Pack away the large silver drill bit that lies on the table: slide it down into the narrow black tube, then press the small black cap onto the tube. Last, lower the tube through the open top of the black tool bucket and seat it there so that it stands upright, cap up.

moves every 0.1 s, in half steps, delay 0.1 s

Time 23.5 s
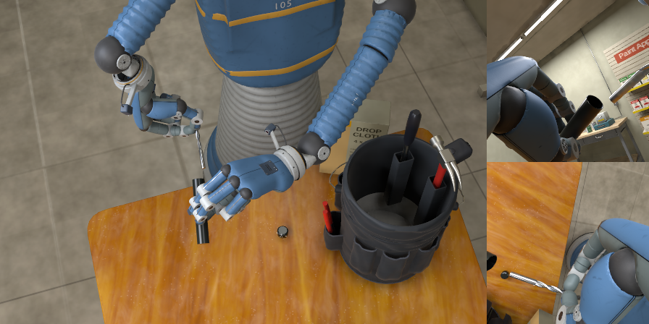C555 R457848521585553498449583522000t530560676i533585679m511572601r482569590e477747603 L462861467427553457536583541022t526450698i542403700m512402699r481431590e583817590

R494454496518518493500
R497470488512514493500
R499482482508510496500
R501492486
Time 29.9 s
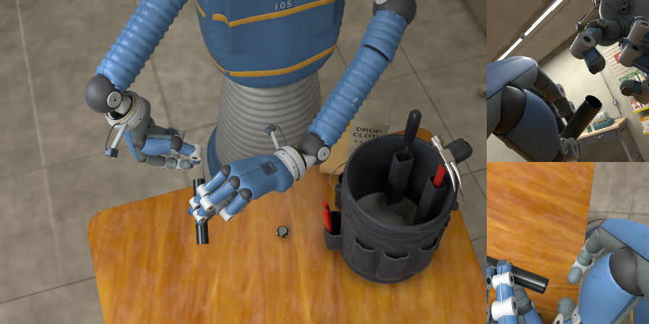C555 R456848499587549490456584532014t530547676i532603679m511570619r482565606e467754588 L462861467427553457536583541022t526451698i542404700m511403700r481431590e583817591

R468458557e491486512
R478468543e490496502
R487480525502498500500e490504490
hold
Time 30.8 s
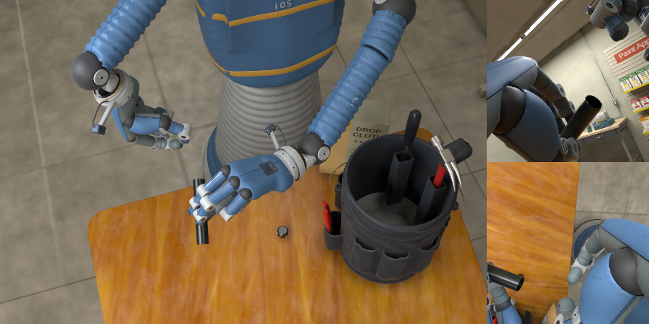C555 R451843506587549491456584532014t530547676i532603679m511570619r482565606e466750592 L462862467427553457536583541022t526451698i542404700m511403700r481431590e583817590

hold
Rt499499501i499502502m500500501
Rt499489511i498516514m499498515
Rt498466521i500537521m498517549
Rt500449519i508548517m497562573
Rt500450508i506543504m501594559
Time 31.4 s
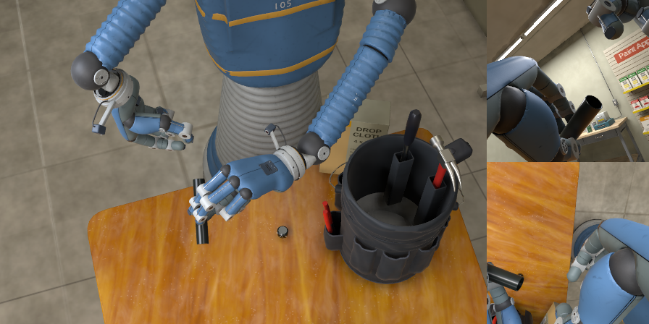C555 R451843506587548491456584532054t528524694i530633698m509575655r482565606e466750592 L462861467427553457536583541022t526451698i542404700m511403700r481431590e583817590

Rt498470499i509524498m502578527
Ri506511498m503540504
Rt498495499m501512500
Rm501504500
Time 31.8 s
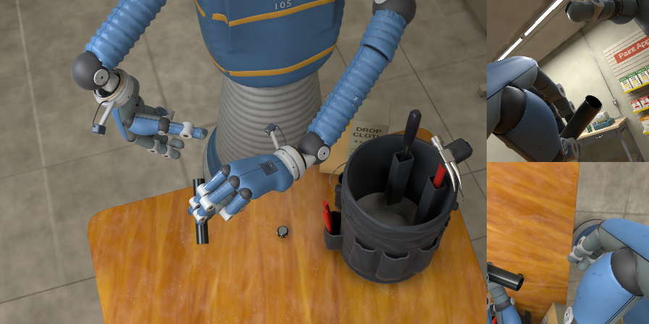C555 R451843506587548491456584532154t527485697i540666699m510664700r482565606e466750592 L462861467427553457536583541022t526451698i542404700m511403700r481431590e583817590

hold
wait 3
Lt503483496m499507497
hold
hold
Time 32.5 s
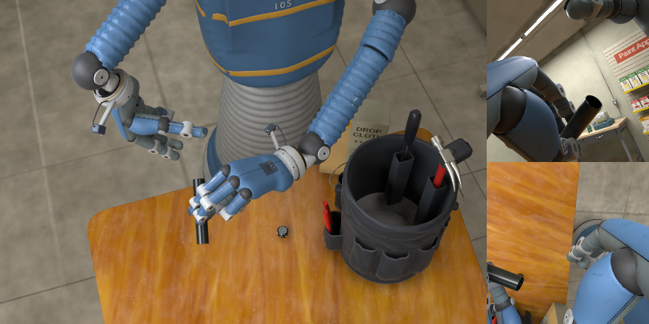C555 R451843506587548491456584532154t526482696i542667699m511668700r482565606e466750592 L462861467427553457536583541022t527451698i542404700m511403699r481431590e583817590

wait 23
Lt501483495i499509497
hold
hold
hold
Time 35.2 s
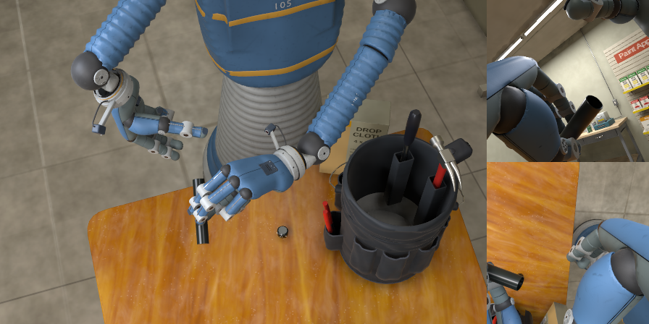C555 R451843506587548491456584532154t526482696i542667699m511668700r482565606e466750592 L462861467427553457536583541022t526451698i542404700m511403699r481431590e583817590

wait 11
Rt500512502i500492501m500495500 L505498512502498500500
Rt500519502i500485501m500488500 L505502520506496502500
Ri500486501 L508510536514490503500
Rt500512500i500489500m500488500 L508516550522486505500e550508504
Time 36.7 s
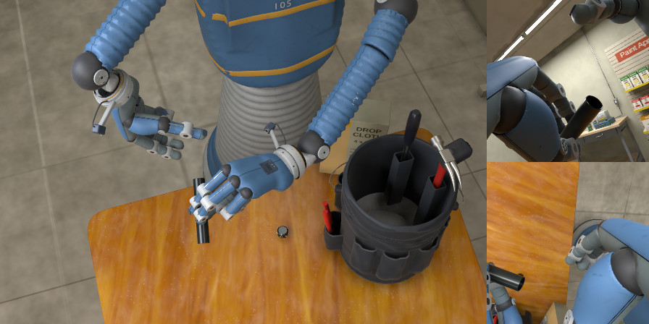C555 R451843506587548491456584532134t526497698i542655700m511659700r482565606e466750592 L462862468428554457536583543022t526451698i542404700m511403699r481431590e584817591

Rt500512500i500489500m500488500 L509520560526482507500e558512504
Rt500513500i500490500m500488500 L509520566528482507500e548498506
Rt500513500i500489500m500488500 L505522570528482509500e524468511
Rt500510500i500489500m500488500 L503526576530482509500e493436512
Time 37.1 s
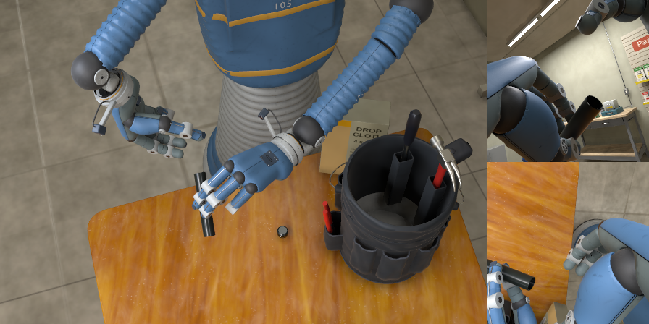C555 R451843506587548491456584532101t526514698i542640700m511643700r482565606e466750592 L465866477430557457526576559022t526451698i542404700m511403699r481431590e595813592

Rt500509500i500489500m500488500 L504534584534480511500e479424515
Rt500508500i500489500m500488500 L506542586538476510500e473424517
Rt500508500i500488500m500488500 L510548586541474512500e471436515
R508502502496498502500t500508500i500488500m500488500 L512552586543474512500e473448513
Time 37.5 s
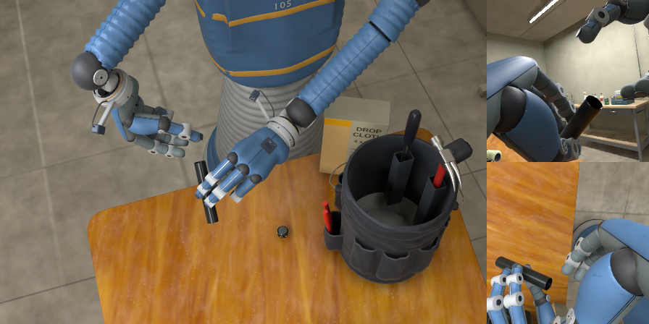C555 R451843506587548491457584532079t526524698i542627700m511629700r482565606e466751592 L465872488431559458514567573021t526451698i542404700m511403699r481431590e593803595

R514510499494494502500t500508500i500487500m500488500 L512558586543476514500e474462509
R526526497488486505500t500509500i500494500m500488500 L512560586543476516500e478476505
R540540494482478507500t500509500i500494500m500494500 L510564586541476516500
R552556492474470509500t500503500m500495500 L510566586541476518500
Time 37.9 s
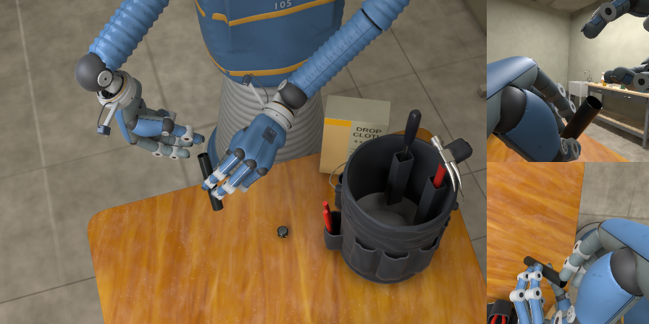C555 R453845506587549493454585527054t526534698i542614700m511614700r482565606e467751592 L467881501431562462497550587021t526451698i542404700m511403699r481431590e590796597

R562564489470466511500t500503500 L510570586539478518500t503483495
R566570489467464513500t500503499i500497499m500496499r500500499 L512572586539478520500
R568572487465464516500t500502500i500499500m500499500r500500501e538516504 L512574586539478522500
R568574487465464516500m500501500e526508507 L514576586537478524500
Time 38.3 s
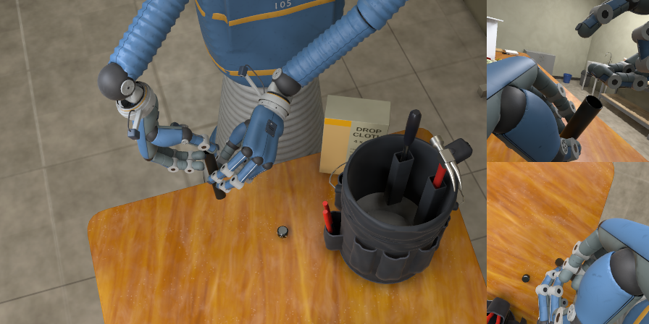C555 R462856504585552501448585505045t527539698i542610700m511610699r482565606e473752593 L468893514429562465481530593021t526451698i542404700m511403699r481431590e589796596

R568574487465464518500i500501500r500500501e510500508 L516578583537478526500
R568572487467462517500m500501500e500496504 L513576580533480525500
R570570487467462517500 L513566570529482523500
R570570487467462519500e510508496 L510550554523488517500
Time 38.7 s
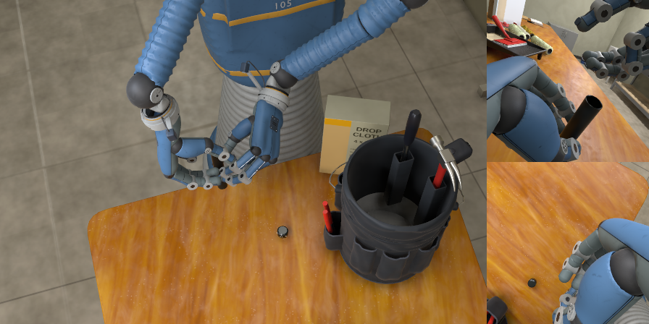C555 R471868502580559509443580478046t526539698i542611700m511611700r482565607e475751596 L470905526425558468467509594021t526451698i542404700m511403699r481431590e592803594

R568570487467462519500e502508492 L508534538517492513500
R568570487469462519500e499510488 L505518520
R566568487469462517500e503516482
R566568487469460517500
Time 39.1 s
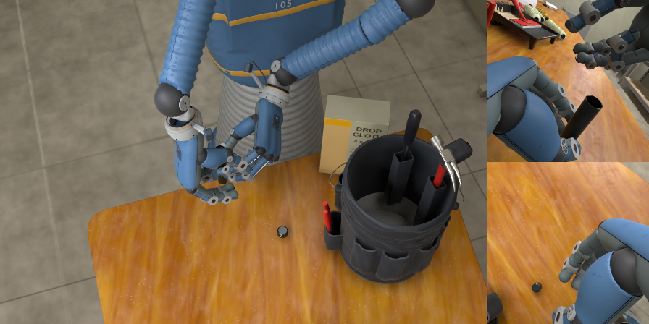C555 R481880500572568515444569454046t526539698i542611700m511611700r482565607e475751596 L471910532423555469462498592021t526451698i542404700m511403699r481431590e594810593

R566568487469460517500
R566568487469460517500 L502496504
R564566487471460517500
R562562489471460517500
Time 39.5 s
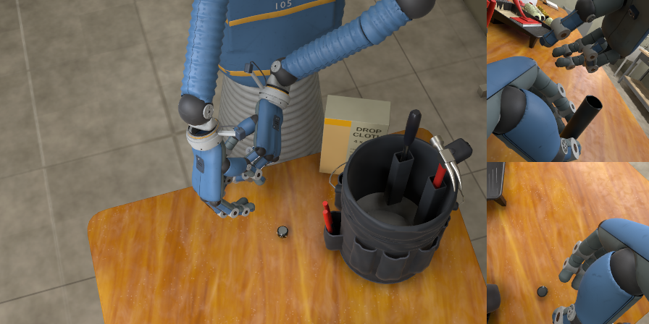C555 R492893497560578519453553430046t526539698i542611700m511611700r482565607e476753593 L471911532423555469462498592021t526451698i542404700m511403699r481431590e594810593

R558556490471460519500
R554550492471460519500
R550546494471458519500
R546540494473458519500
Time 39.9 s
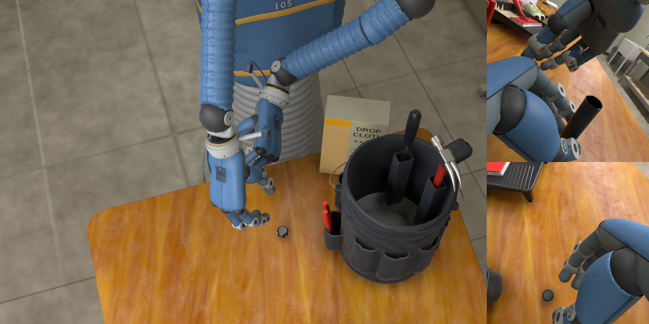C555 R498902495549585520464540416046t526539698i542611700m511611700r482565607e475755591 L471911532423556469462498592021t526451698i542404700m511403699r481431590e594810593

R542536494473458521500
R540530494473458521500
R538526496475458521500
R534522499475458521500
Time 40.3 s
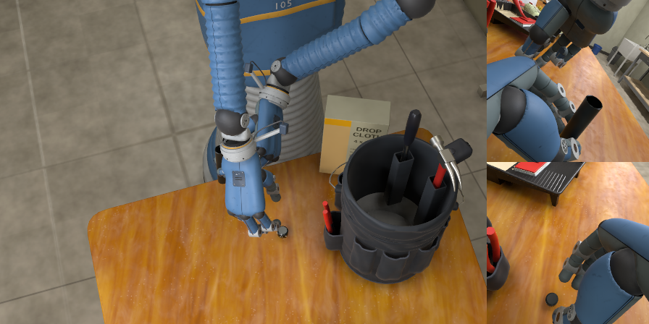C555 R504908494534592517482524405046t526539698i542611700m511611700r482565607e472757587 L471911532423556469462498592021t526451698i542404700m511403699r481431590e594810593

R530518499477458521500
R528514501477458523500
R526514501479456523500
R524518503479456523500
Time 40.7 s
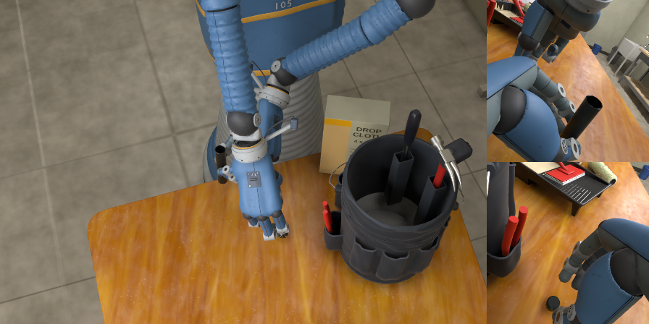C555 R507912493519598512502512401046t526539698i542611700m511611700r482565607e469759584 L471911532423556469462498592021t526451698i542404700m511403699r481431590e594810593

R524524503479456521500
R522532503481460519500
R520538503483464517500
R514540503489474512500
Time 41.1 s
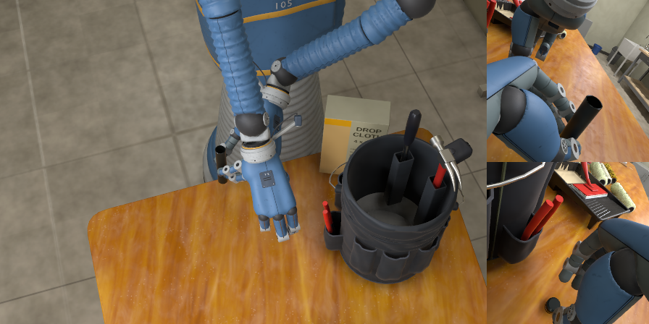C555 R510916493505600504524502403046t526539698i542611700m511611700r482565607e467761582 L471911532423556469462498592021t526451698i542404700m511403699r481431590e594810593

R510538504492482506500
R506526504
hold
R500502502
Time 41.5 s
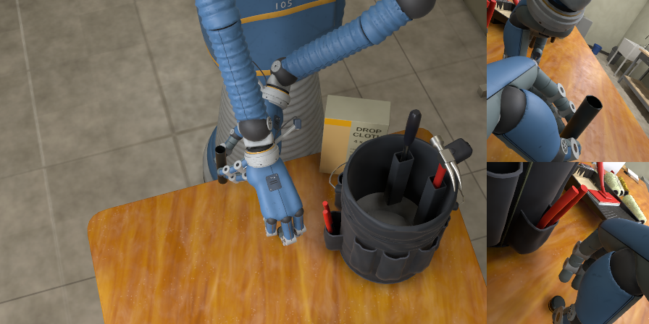C555 R511922492500600500534500406046t526539698i542611700m511611700r482565607e466765577 L471911532423556469462498592021t526451698i542404700m511403699r481431590e594810593

R500496502500500500500
R502496504
hold
hold
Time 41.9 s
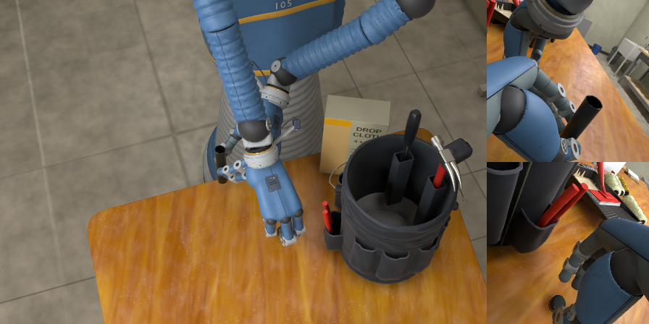C555 R511923492500600500534500406046t526539698i542611700m511611700r482565607e465766576 L471911532423555469462498592021t526451698i542404700m511403699r481431590e594810593

R500504502t500501500
R500514502i500499500m500499500
R500524502
R500530502
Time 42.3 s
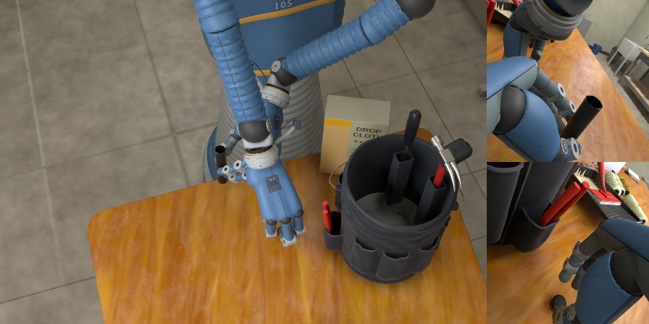C555 R511924492500600500534500406045t527539698i542610700m511611700r482565607e465766576 L471911532423555469462498592021t526451698i542404700m511403699r481431590e594810593

R500530502
R500528502
R500524504
R500520504
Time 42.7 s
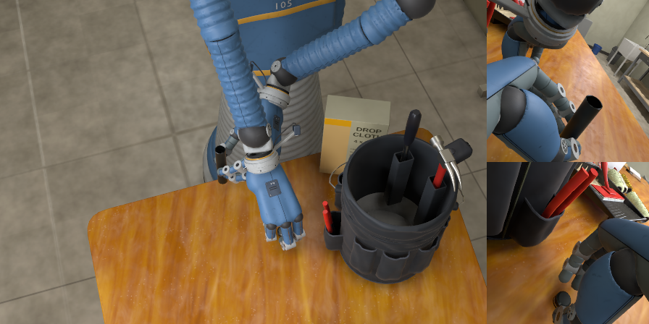C555 R511929492500600500534500406045t527540698i542610700m511610700r482565607e464770573 L471911532423556469462498592021t526451698i542404700m511403699r481431590e594810593

R500512504
hold
hold
hold
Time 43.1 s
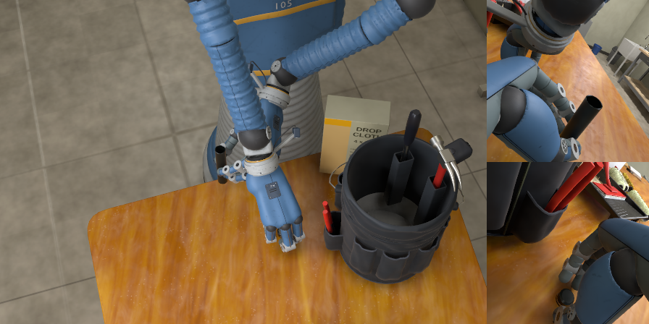C555 R511932492500600500534500406045t527540698i542610700m511610700r482565607e464772571 L471911532423556469462498592021t526451698i542404700m511403699r481431590e594810593

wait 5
Rt500505500i500496500m500495500
Lt503483496i498510497
Rt500505500i500496500m500495500
Rt500505500i500496500m500495500
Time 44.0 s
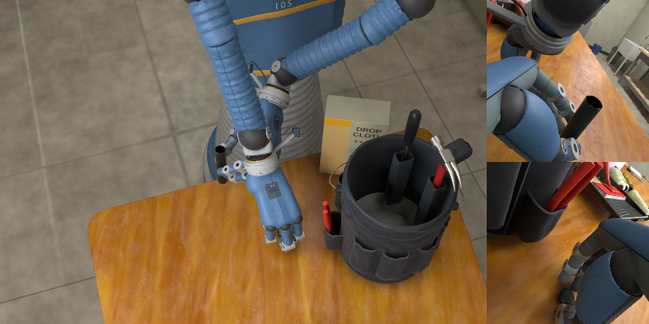C555 R511932492500600500534500406036t527544698i542606700m511606700r482565607e464772571 L471911532423555469462498592022t526451698i542404700m511403699r481431590e594810593

Rt500504500i500496500m500495500
Rt500504500i500496500m500495500
Rt499505500i500496500m500495500
Ri500496500m500495500
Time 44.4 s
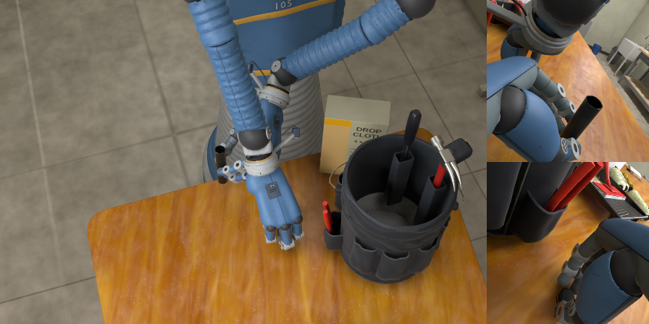C555 R511932492500600500534500406027t527549698i542602700m511600700r482565607e464772571 L471911532423555469462498592022t526451698i542404700m511403699r481431590e594810593

Rt499500500i500495500m500500499
R500498502i500495500m500500499
Ri500495500
Ri500498500
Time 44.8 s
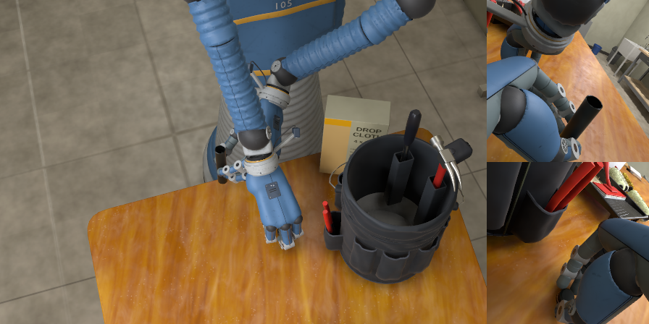C555 R511932492500600500534500406024t526548699i542596700m511600699r482565607e464772571 L471911532423555469462498592022t526451698i542404700m511403699r481431590e594810593

Rt501508498m500498499r500500498
Rt501512497i499497499m500496499r500500495
hold
Ri499496498m500495498r500500495
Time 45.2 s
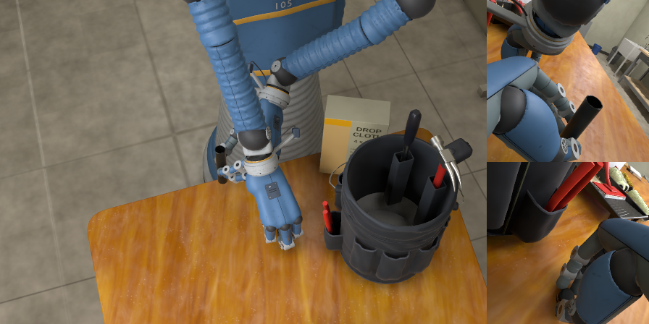C555 R511932492500600500534500406021t526551698i542596700m511599699r482565603e463773571 L471911532423555469462498592022t526451698i542404700m511403699r481431590e594810593

Rt501510498r500500495
hold
Rr500501496
Rt501511497r500501496
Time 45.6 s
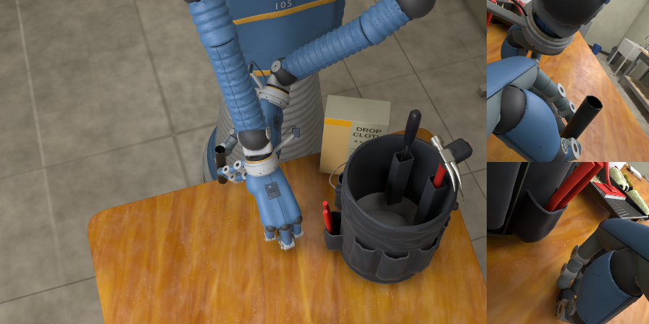C555 R511932492500600500534500406021t526551698i542596699m511599699r482565598e463773571 L471911532423555469462498592022t526451698i542404700m511403699r481431590e594810593

Ri499495498r500501496
R500492504r500501496 L504498498
R500484504t501511497m499494498r500501496 L508502492500498500500
R500466504t501512497r500502497 L519508477
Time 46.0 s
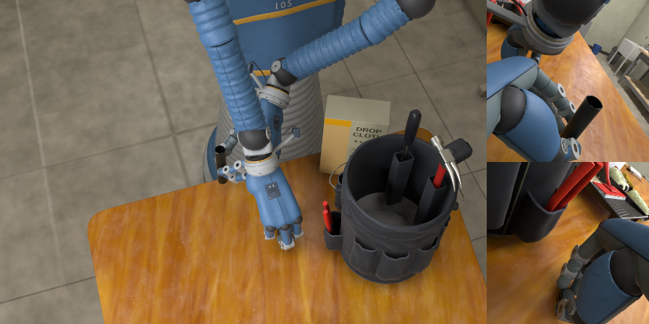C555 R511932492500600500534500406021t526551698i542596699m511599699r482567593e464772571 L471911532423555469462498592022t526451698i542404700m511403699r481431590e594810593

R498444502i499494499 L530518459502496498500
R494418500498496498500r500502499 L538526448
R488394499494492496500 L540532446500496498500
R476380499490486494500t501513497 L532530457500496498500
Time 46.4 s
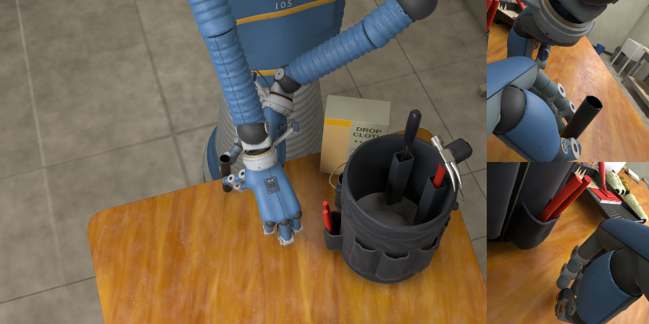C555 R510924492500600499534499406020t526551698i542596700m511599699r482569590e463768574 L475914525423556469461497592022t527451698i542404700m511403699r481431590e596812593

R462372502486478495500m500494498e373446525 L523526471
R448374510486474495500 L513518485
R437382527488470497500 L508514496
R428396547494470498500 L504510498
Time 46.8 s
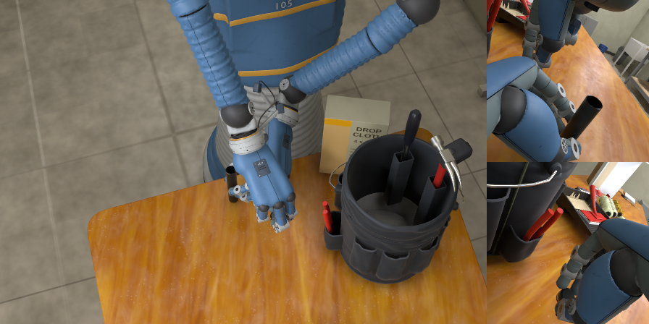C555 R505905492503600491544491411020t526551698i542596700m511599699r482569590e446757580 L479919520424557468460497591022t526451698i542404700m511403699r481431590e597815592

R423412567500470502500 L504504500
R419428583506472506500
R420440593512472507500 L504498502500498500500
R420452595514474507500
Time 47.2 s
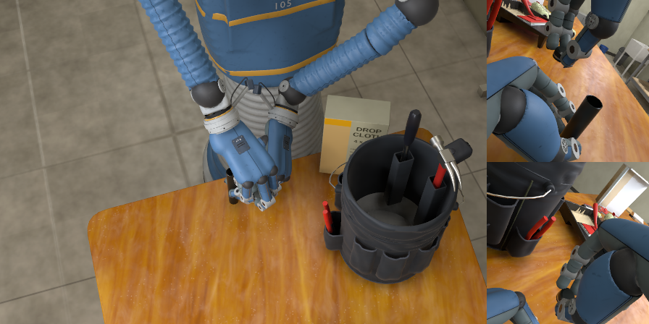C555 R493892501504599490558489419020t526552698i542596700m511599699r482569590e424749590 L479920520424557467459498591022t527451698i542404700m511403699r481431590e597817592

R424464593516474507500
R431482581514478507500 L502498502
R447500566512482507500
R464514548510488506500
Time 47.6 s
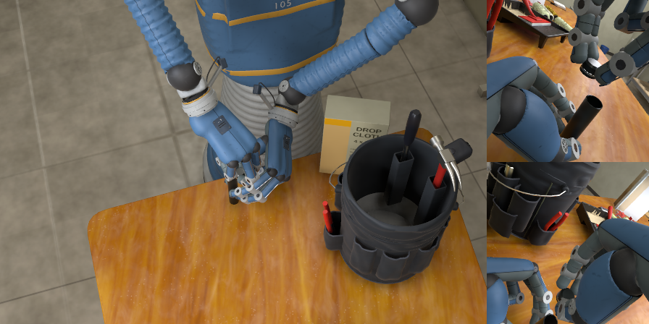C555 R481887515502600496568495427020t526551698i542596700m511599699r482569590e410745601 L479920520425557467459498591022t527451698i542404700m511403699r481431590e597817592

R479522529
R489522516506496504500
hold
hold
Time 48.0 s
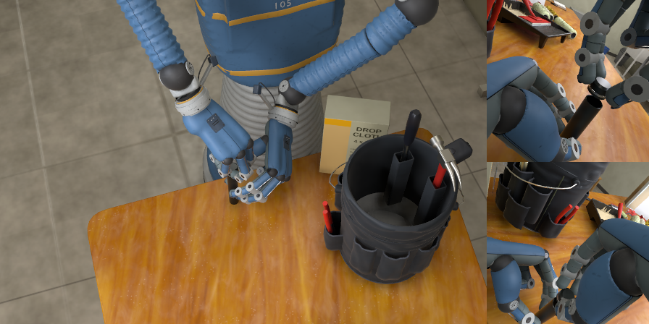C555 R477890519501600500571499430020t526551698i542596700m511599699r482569590e405745602 L479920520425557467458498591021t527451698i542404700m511403699r481431590e597817592

hold
hold
hold
R502500504
R500504506500500502500
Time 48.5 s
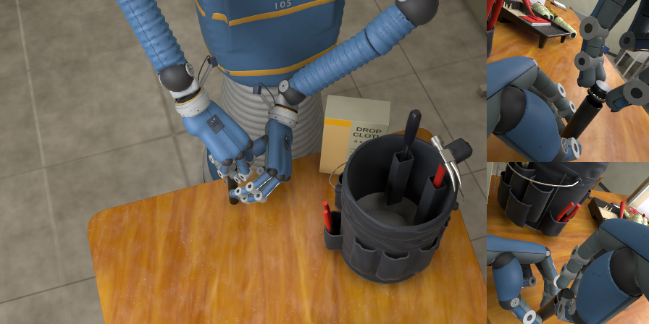C555 R477891520500600500571500430020t526552698i542596700m511599699r482569590e406746601 L479920520425557467458498591021t527451698i542404700m511403699r481431590e597817592

R500508506
R500508506
R500508506 Lt501483495
R500506504
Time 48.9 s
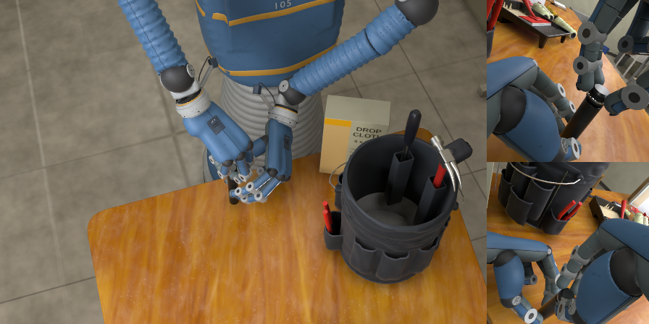C555 R477892520499600501571501430020t526551698i542596700m511599699r482569590e407746600 L479920520425557467458498591021t527451698i542404700m511404699r481431590e597817592

R500506504
R502506504
R502508504
hold
hold
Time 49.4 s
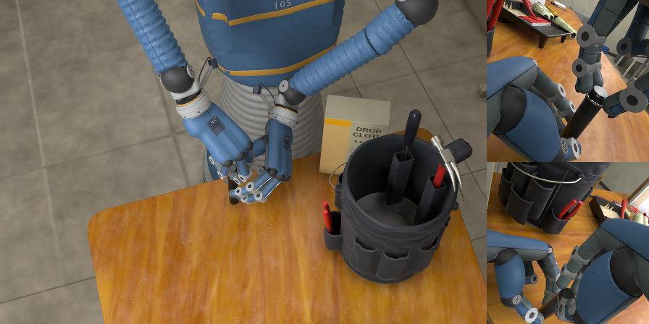C555 R477893520499600500571501430020t526551698i542596700m511599699r482569590e406746600 L479920520425557467458498591021t527451698i542404700m511403699r481431590e597817592

hold
hold
R500506504 L502496502
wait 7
Lt500484496m500506497
Rt500510497i499495498m500495498 Lt500492499i499505499m500503499
R500508504t500508498i499496499m500496499 Lt500501500i500499500m500499500
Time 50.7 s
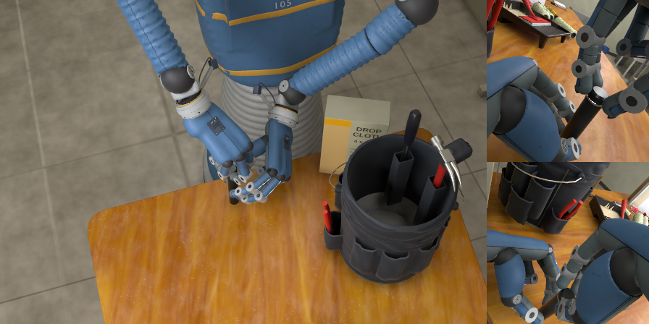C555 R477893520499600500571501430020t526551698i542596700m511599699r482569590e406747600 L479920520425557467458498591021t527451698i542404700m511403699r481431590e597817592

Rt500506498m500497499 Lt500501500i500498500m500498500
Rt500506499i500497499 Lt500502500i500497500m500497500
Rt500505499m500498499 Lt500503500i500497500m500496500
Ri500498499 Lt500508499i500489499m500490500r500502505
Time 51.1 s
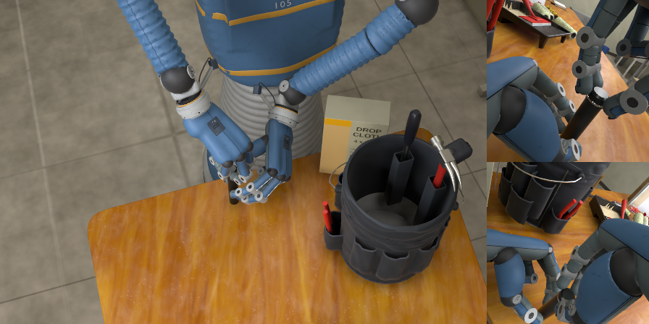C555 R477893520499600500571501430021t526550698i541595699m511599699r482569590e406747599 L479920520425557467458498591026t527453698i542401700m511401699r481431590e597817592

Rr500499501 Lt500511499i500487499m500488500r500502508
Rt500505499r500499502 Lt500507500i500490500r501502508
Lt500502500r501501509
Rr500499502 Lr501501508
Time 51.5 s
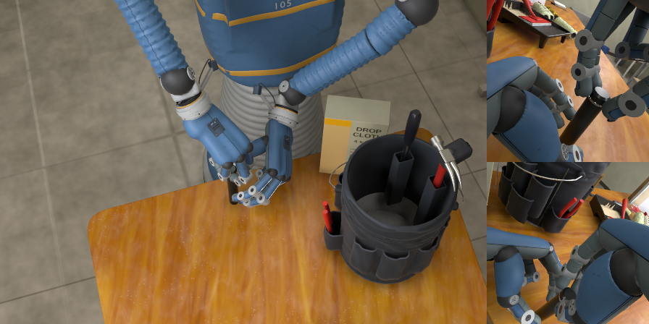C555 R477894520499600500571501430021t526550698i542595699m511600699r482568591e406747599 L479920520425557467458498591049t526463698i542388700m511389699r481434598e597817592

R502498504t500506499r500499502 L502496504t500503500i499496500m500496500r500501507
Rt501512497i499496499m500494498r500499502 L510498508t500506501i499494500m500494500
R502496504t502517495i499494498m500492497r499500500 L521496513i500495500
Rr500501498 L545494522t500503500
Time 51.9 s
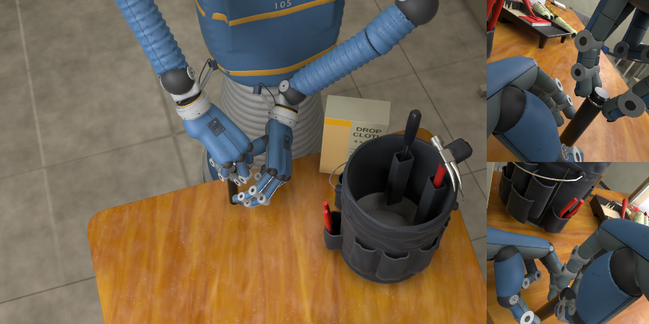C555 R477894520499600500571501430021t526551698i542595699m511600699r482567593e406747599 L479920520425557467458498591055t526465698i541385700m511385699r482435606e597817592

R502494504i499493498 L563492533
Rt501516496m499491497r500501498 L567492559502502500500
L558494586504506502500
L541494612508510502500
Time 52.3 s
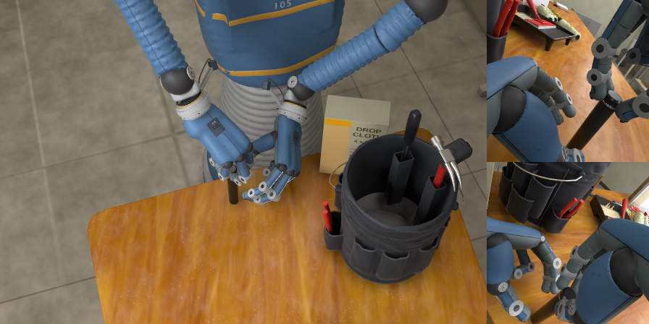C555 R477894520499600500571501430020t526552698i542594699m511600699r481568591e406747599 L487919524425557467458498591060t526468698i542382700m511382699r482435606e604815594

L527498627510512502500
L517498625510512502500
L513498612510510502500
L508500588508510502500
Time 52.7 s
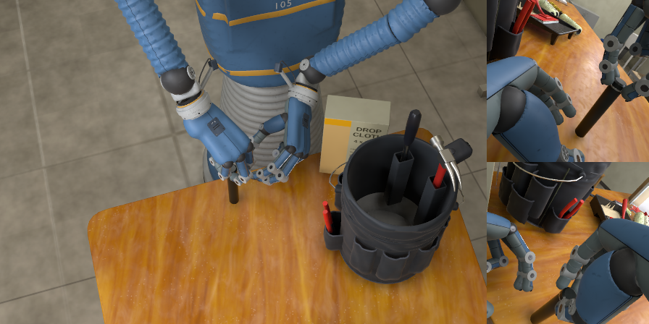C555 R477894520499600501571501430019t526552698i542594699m511599699r481569591e406747599 L493919541423558472462495592060t526468698i542382700m511382699r482435606e612812597

L507498562
L504500538
L501498520
hold
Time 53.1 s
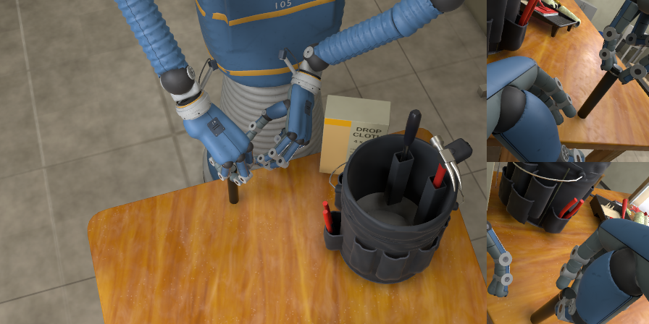C555 R477894520499600501571501430019t526552698i542594699m511599699r481569591e406747599 L494919553422558476465492593060t526468698i542382700m511382699r482435606e616811598

hold
hold
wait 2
R502488504
R502478502
